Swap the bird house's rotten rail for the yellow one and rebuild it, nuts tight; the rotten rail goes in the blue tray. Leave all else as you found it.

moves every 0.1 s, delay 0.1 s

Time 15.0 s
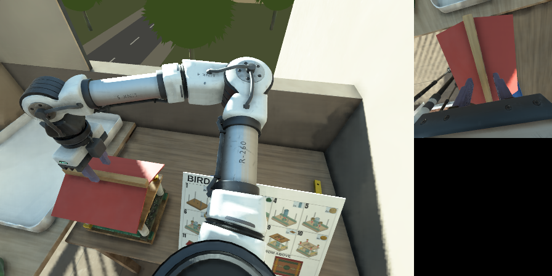C547 R428617321500600500519500598044e518556332

R500511500
hold
hold
R500499500500500500460
R500500500500500500460
R500500500500500500460
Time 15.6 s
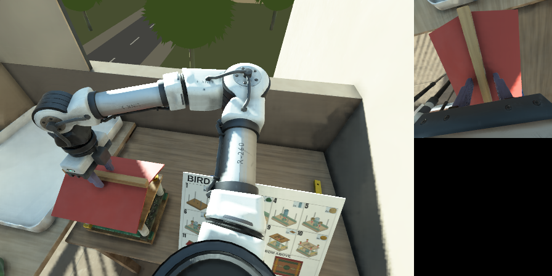C547 R428621321500600500519500598044e518557332

hold
hold
R500500500500500500468
hold
hold
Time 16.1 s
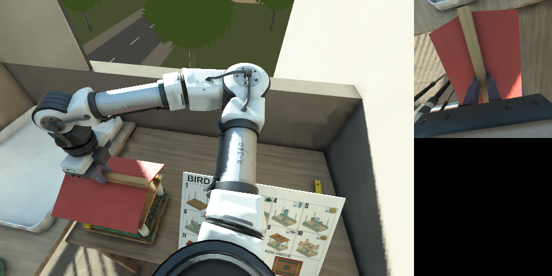C547 R428621321500600500519500598017e518557332

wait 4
R500488500
R500476501
R501464505
R502465511
R503477525
R505492539
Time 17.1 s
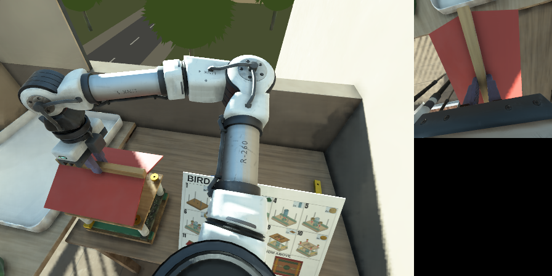C547 R428608324500600500519500598017e519552330

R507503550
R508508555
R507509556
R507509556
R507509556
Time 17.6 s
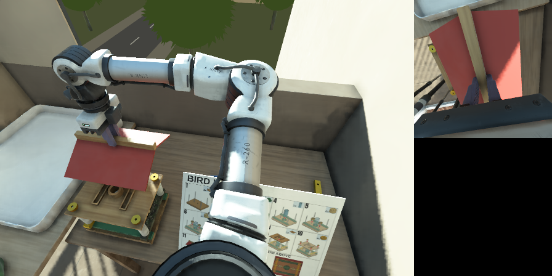C547 R432610350500600500519500598017e520557331

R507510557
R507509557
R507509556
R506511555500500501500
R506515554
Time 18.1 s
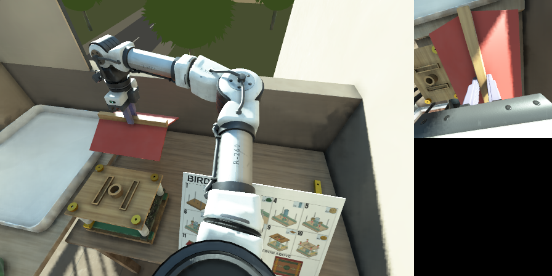C547 R436615379500600500519500598010e513562334

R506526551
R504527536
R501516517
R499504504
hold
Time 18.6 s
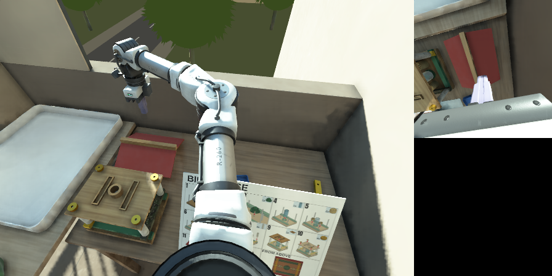C547 R438624397500600499519501598000e505568336

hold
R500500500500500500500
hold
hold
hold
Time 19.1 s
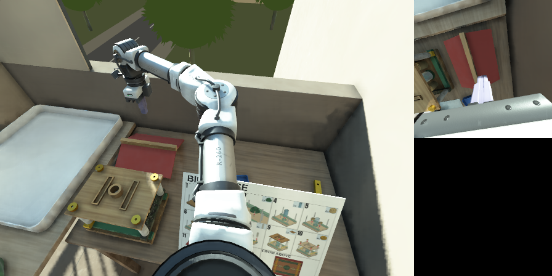C547 R438624397500600500519500598000e505568336

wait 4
R499506494500500500540
R499512487500500500540
R498520480500500500540
R498525476500500500540
R498530478500500500539
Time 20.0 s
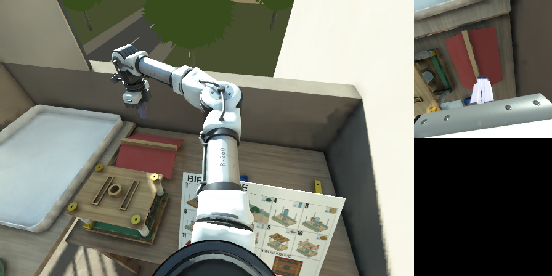C547 R437630391500600500518500598013e510571336

R499530485
R499525492
R499518497
R500509499
R500504500
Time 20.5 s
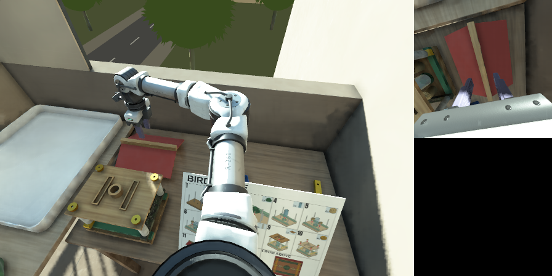C547 R437642385500600500518500598045e513576336

hold
hold
hold
R500511500
R500524500500499499500
R500534500
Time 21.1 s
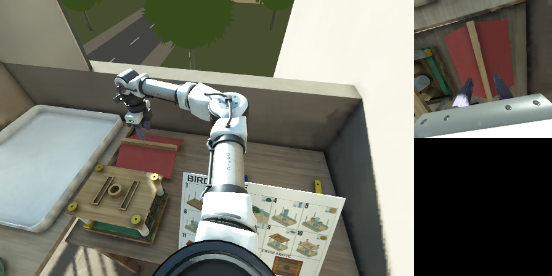C547 R437646385500600500518500598045e512578336

R499535500500500500500
R500530499
R500521500
R500511500
hold
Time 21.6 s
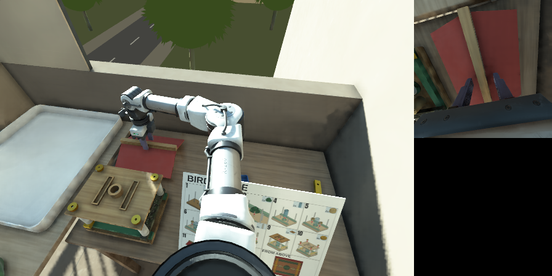C547 R437660385500600500518500598045e511584336

hold
R500499500500500500460
R500499500500500500460
R500500500500500500460
hold
R500500500500500500468
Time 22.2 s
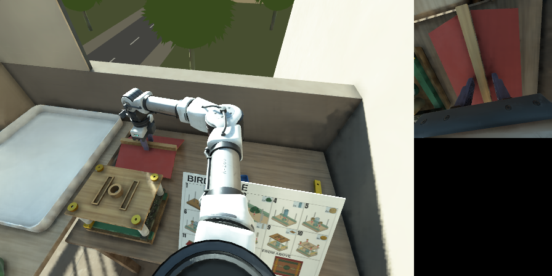C547 R437660385500600500518500598025e511585336

hold
hold
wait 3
R501491504
R502484510
R504484524
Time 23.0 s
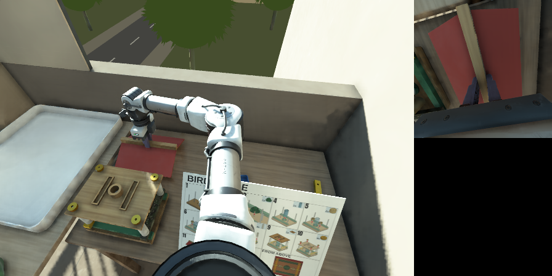C547 R437657387500600500518500598017e510583336

R506492535500501500500
R507501537
R505507529
R503510516
R500511506
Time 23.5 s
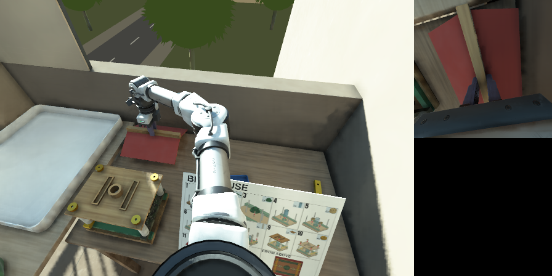C547 R440658402500600500519500598017e501585336

R500507501
hold
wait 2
R500500500500500500528
hold
hold
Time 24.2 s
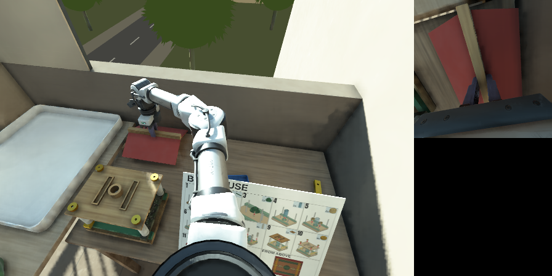C547 R440660402500600500519500598017e500586336

hold
hold
hold
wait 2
R500489499
R499477499500502500497
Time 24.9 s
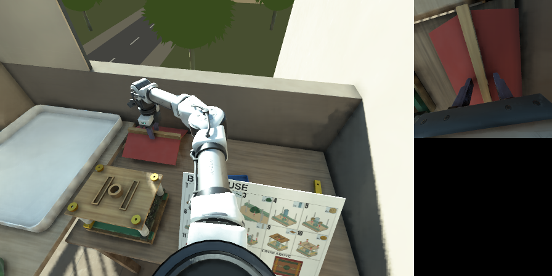C547 R440660402500600500519500598045e501586336

R497469495500506500500
R494471489500513500500
R488478478500526500500
R483484469499537500500
R479487462499545500500
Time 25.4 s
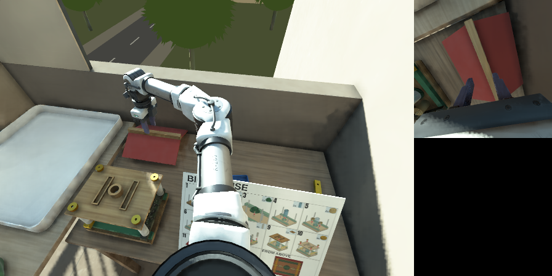C547 R436647395500600500544500590042e505578337

R477487460499548500500
R476487458500550500500
R477487458499550500500
R477487458499550500500
R476486458499550500500
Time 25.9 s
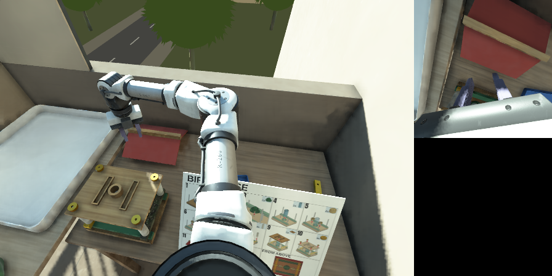C547 R425640375500600500597500526042e506571336

R476486458499550500500e492489499
R477487458499550500500
R477487459499550500500
R477487460499548500500
R480490465499542500500
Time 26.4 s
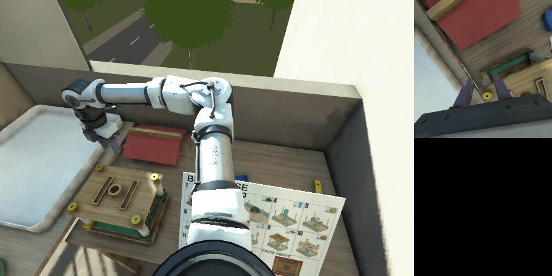C547 R412633353500600500581500442042e500564335

R484495472500534500500
R490504482500522500500
R495511491499511500500
R499510497499504500500
hold
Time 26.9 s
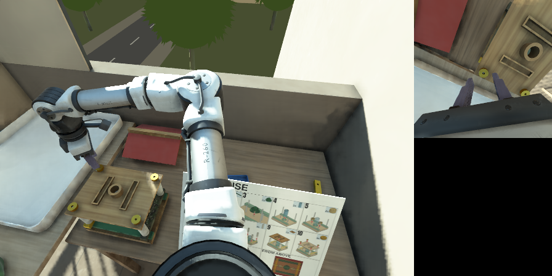C547 R407634343500600500550500413042e496563335

R500500500
R500500500
hold
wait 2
R500509500
R500518501
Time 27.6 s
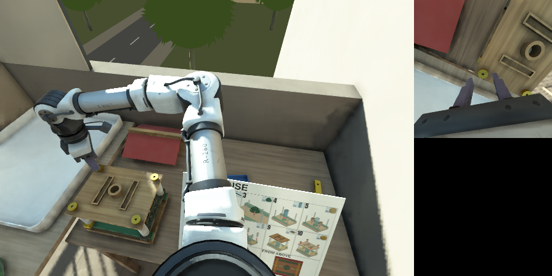C547 R407636343500600500549500413042e496563335

R501522501
R500518501
R500511500
hold
hold
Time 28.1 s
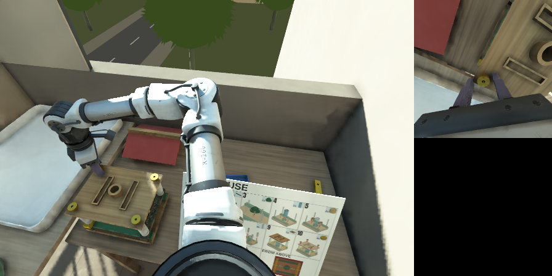C547 R407643343500600500549500413042e496567336

R500500500500501500471
hold
hold
hold
hold
hold
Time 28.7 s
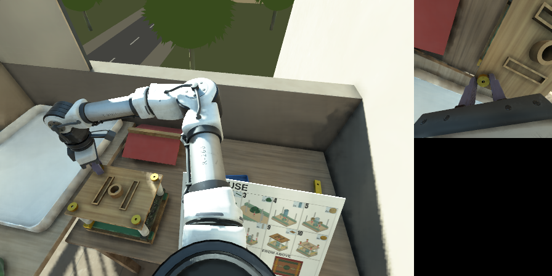C547 R407643343500600500549500413025e495567336

hold
hold
R500500501500475500500
R500500501501450500500
R500500501501437500500
R500500501501436500500
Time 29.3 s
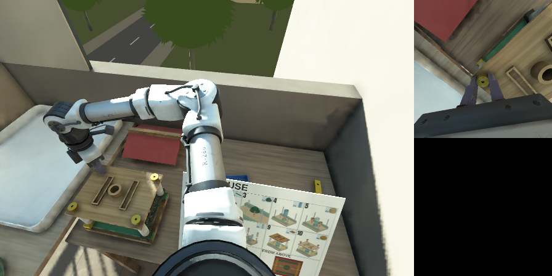C547 R407643343500600500587499451025e496568336

R500500501501437500500
R500500501501437501500
R500500501500437501500
R499500501500436501500
R499500501500436501500
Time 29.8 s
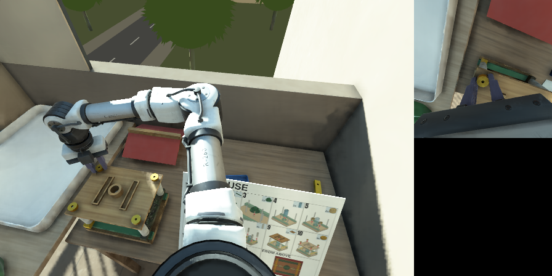C547 R407643343501600500582500558025e496571336

R499500501500437501500
R499500501500437501500
R499500501500437501500
R499500501500437501500
R499500501500437501500
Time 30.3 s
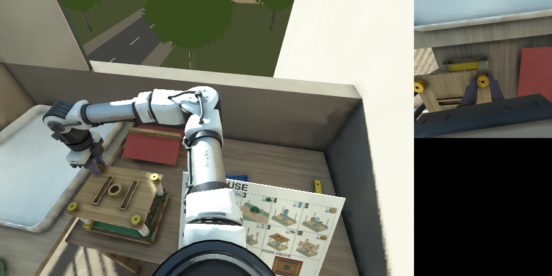C547 R407643343501600500484500599025e496573336

R499500501500436501500
R499500501500436501500
R499500501500437501500
R499500501500437501500
R499500500500437501500
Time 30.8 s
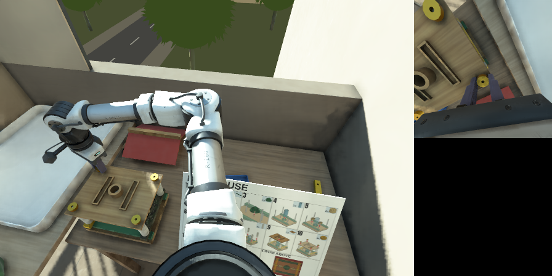C547 R407643343500600500404501529025e497574336

R500500500501437501500
R500500500501437501500
R500500500500439500510
R500500500500455500508
R500500500500479500500
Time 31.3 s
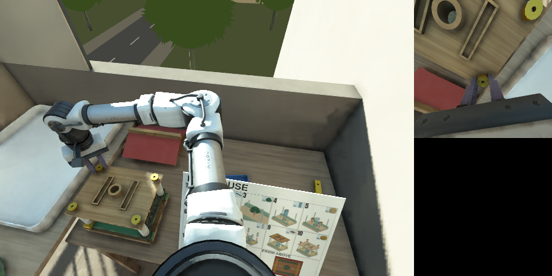C547 R407643343500600500426500433024e497575336

R500500501500515500500e502502500
R500500500500544500500
R500500500500560500500
R500500500500563500500
R500500500500563500500
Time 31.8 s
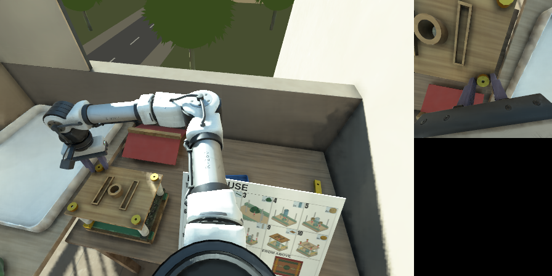C547 R407643343500600500400500495033e497575336

R500500500500563500500
R500500500500563500500e501501500
R500500500500564501500
R500500500500564501500
R500500500499563500500
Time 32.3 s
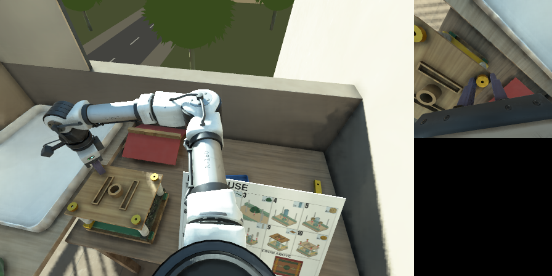C547 R407643343500600500452500588033e497574336

R500500499499563500500
R500500500500563500500
R500500500500563500500
R500500500500563500500
R500500500500563500500
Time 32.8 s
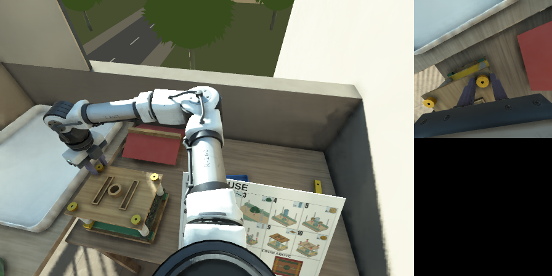C547 R407643343500600500558500582033e497572336

R500500500500563500500
R500500500499564500500
R499500500499564500500
R499500500500563500500e498498500
R500500500500563500500
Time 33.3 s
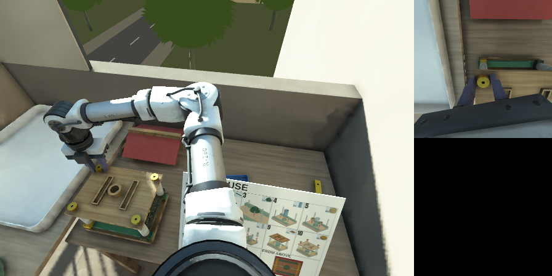C547 R407643343500600500599500483033e496570336

R501500500500563500500
R501500500500560500484
R500500499500544500500
R499500500499521500500
R500500500499486500500
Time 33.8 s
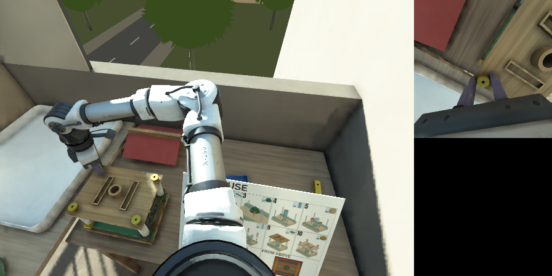C547 R407643343500600500553500415032e496568336

R500499500500456500500
R500500501501440500500
R500500501501437500500
R500500501501437500500
R500500501501437501500
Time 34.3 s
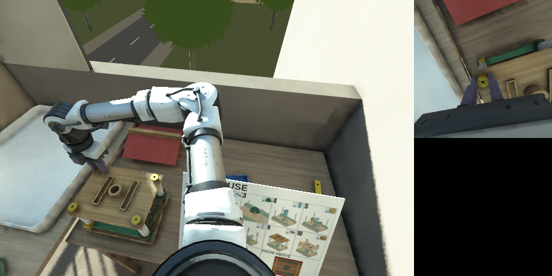C547 R407643343501600500600499494023e496570336

R500499501500436501500
R499499501500436501500
R499499501500437501500
R499499501501437501500
R499499501500437501500
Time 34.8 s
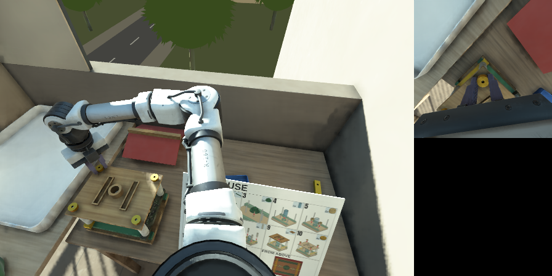C547 R407643343501600500549500587023e496572336

R499499501500437501500
R499499501500436501500
R499499501500436501500
R499499501500437501500
R499499501500437501500
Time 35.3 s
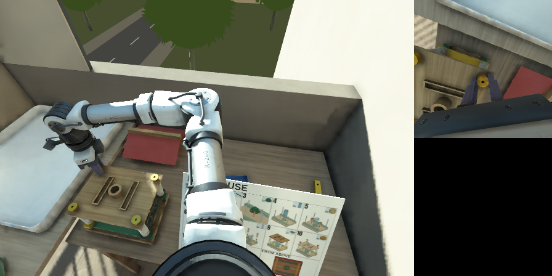C547 R407643343501600500443501582023e496574336

R499499501500437501500
R500500501500437501500
R500500501500437501500e502505500
R500499501500436501500
R500499501501436501500
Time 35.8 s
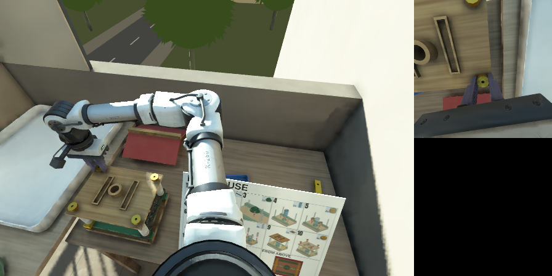C547 R407642343500600499401500484023e497574336

R500499501501440501510
R500500501501456500500
R500500501500475500500
R500500501500490500500
R500500501500497500500
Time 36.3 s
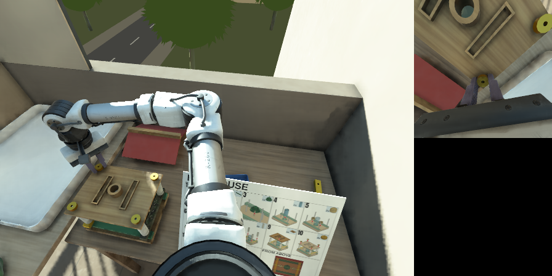C547 R407642343500600500432500427033e497575337

hold
hold
R500500499
hold
hold
hold
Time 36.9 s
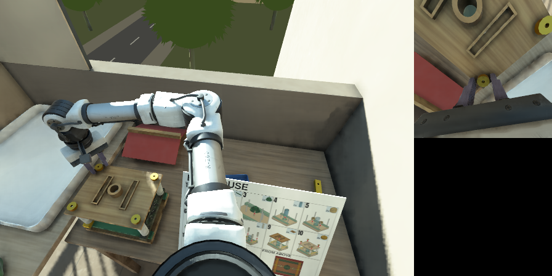C547 R407642343500600500432500426033e497575336

R500500500500525500500
R500500500500550500500
R500500500500562500500
R500500500500563500500e501499500
R500500500500563500500
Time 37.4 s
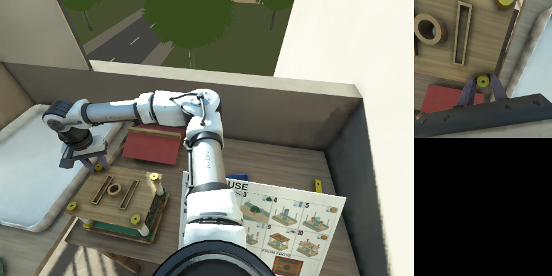C547 R407642343500600500400500495033e497574336

R500500500500563500500
R500500500500563500500
R500499500500564500500
R500500500500564500500
R500500500500563500500e501500500
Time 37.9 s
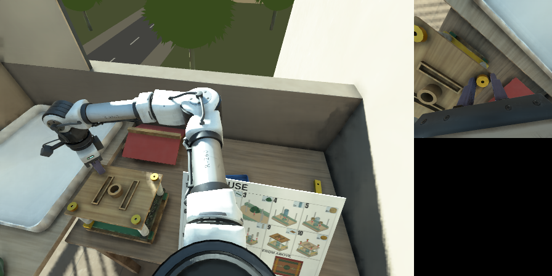C547 R407642343501600500452500588033e496573336

R500500500500563501500
R500500500500563501500
R500500500500563500500
R500500500499563500500
R500500500499563500500
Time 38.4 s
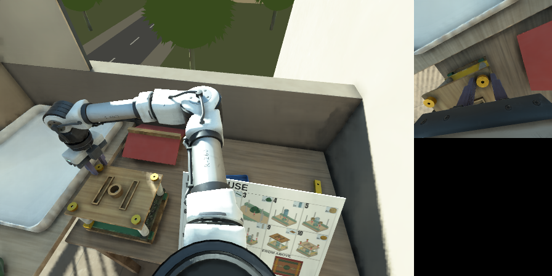C547 R407642343500600500558500582033e497572336

R500500500500564500500
R499500500500564500500
R500500500500563500500
R500500500499563500500
R500500500499563500500e499499500
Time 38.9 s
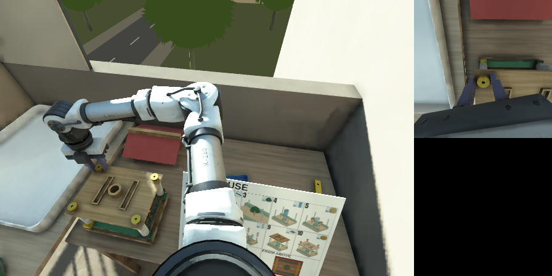C547 R407643343500600500599500483033e496569336

R500500500500563500500
R500500500500560500484
R500500500500544500500
R500500500500521500500
R500500500500486500500
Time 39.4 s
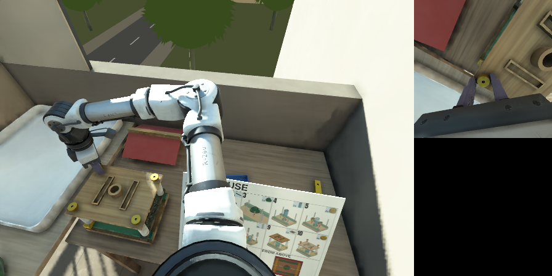C547 R407643343500600500553500415031e496568336

R500500500500456500500
R500500501500440500500
R500500501500436500500
R500500501500436500492
R500500501501436500500
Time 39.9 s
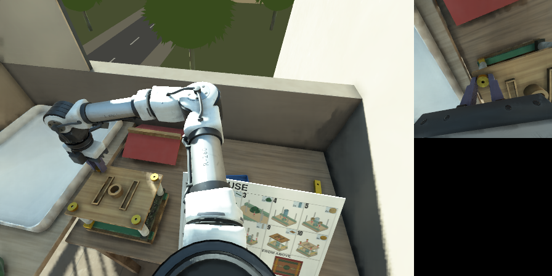C547 R407643343500600500600500494024e496570336

R500500501501436500500
R500500501501436500500
R499500501500437500500
R499500501500437500500
R499500501500437500500
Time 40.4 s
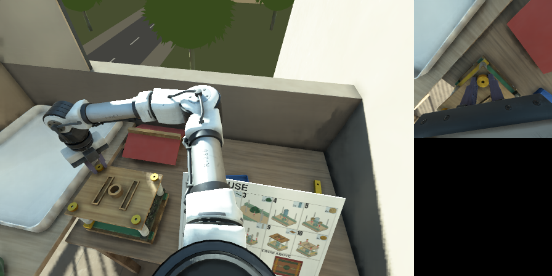C547 R407643343501600500549500587024e496572336

R500500501501437501500
R500500501501436501500
R499500501500436501500
R499500501500437500500
R499500501501437500500
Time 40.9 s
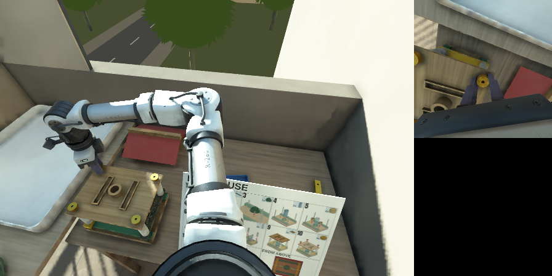C547 R407643343500600500443500582024e497574336

R500500501501437500500
R500500501501437500500
R500500501500437500500
R500500501500436500500
R500500501500436500500
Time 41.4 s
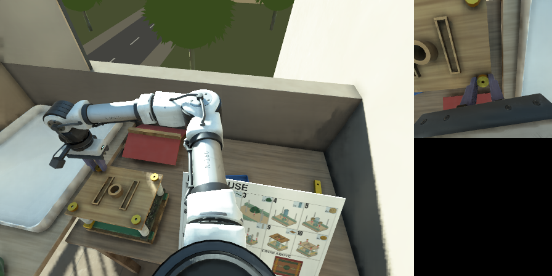C547 R407643343500600500401500484024e497575337

R500500501501440501510
R500500501501456501509
R500500501500479500500
R500500501500514500500e499502500
R500500501500544500500
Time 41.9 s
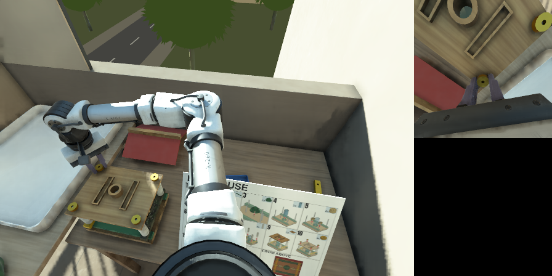C547 R407642343500600500423500436024e497575337

R500500501500561500500
R500500501500564500500
R500500500500565500500
R500499499500564500500e501499500
R500499499500563500500
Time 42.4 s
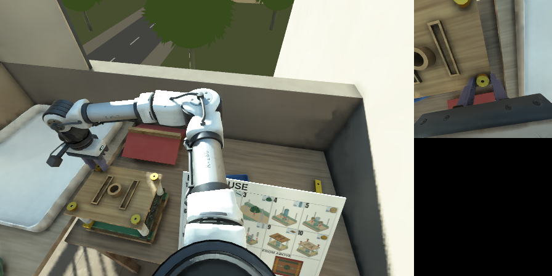C547 R407642343500600500408500539033e497574336

R500500500499563500500
R500501500499563500500
R500500500500563500500
R500500500500563500500
R500500500500564500500
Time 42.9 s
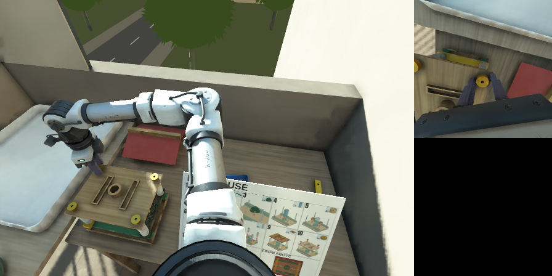C547 R407642343500600500494500600033e497573336

R500500500500564500500
R500500500500563500500
R500500500500563500500e500499500
R500500500499563500500
R500500500499563500500
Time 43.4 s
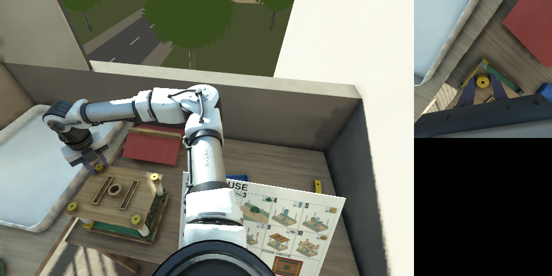C547 R407643343500600500588500548033e496572336

R500500500500563500500
R500500500500563500500
R500500500500563500500
R500500500500564500500
R499500499500560500484
